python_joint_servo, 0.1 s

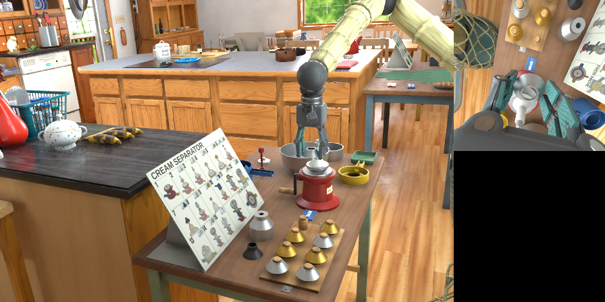R joints 131 22 59 118 -60 -64 -14, 580 36 218, 1 1 -100, 100 4 1, 54. Torso joints 527. Base. Camera 206 1205 668, 47 -82 -34, -88 -48 -7
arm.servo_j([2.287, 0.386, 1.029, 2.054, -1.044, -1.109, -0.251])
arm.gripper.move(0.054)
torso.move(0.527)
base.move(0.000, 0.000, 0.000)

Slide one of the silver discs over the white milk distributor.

arm.servo_j([2.329, 0.479, 1.018, 2.072, -1.024, -1.170, -0.321])
arm.gripper.move(0.051)
